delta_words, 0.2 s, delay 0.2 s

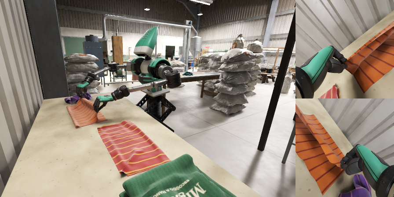R -572 360 1215, -11 97 -21, -44 -24 -86, 0, tips 16 36 123, 21 48 125, 4 45 124, -13 47 122, -28 49 110. L -333 359 908, -46 88 -10, 84 47 28, 0, tips 11 -44 123, 21 -49 125, 6 -52 127, -13 -46 122, -28 -49 109. Base. Camera 1268, 0 29 96, 100 -1 0

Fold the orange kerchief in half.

R right 28 down 28 away 19 tipaway 4 tipright 2t504531484i497479489m502491495r500501500l500500500 L right 27 down 31 away 18 tipaway 0t509464479i497522489m499514493l500500500 B500500500
